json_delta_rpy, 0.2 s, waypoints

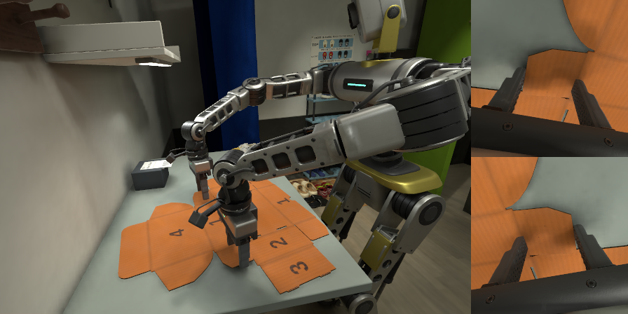R 586 -101 24, -1 7 -100, 15 -99 -7, 61. L 540 195 24, 1 -6 -100, 16 -99 6, 61. Base. Camera 617 600 412, -20 -91 -36, -97 24 -7

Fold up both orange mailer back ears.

{"right": {"position": {"x": -1.1, "y": 7.5, "z": 20.0}, "rotation": {"roll": 5.6, "pitch": 0.8, "yaw": 0.3}}, "left": {"position": {"x": 0.3, "y": -6.9, "z": 20.1}, "rotation": {"roll": -5.3, "pitch": -1.2, "yaw": 0.0}}, "base": {"forward": -0.2, "left": 0.0, "turn_left": 0.0}}
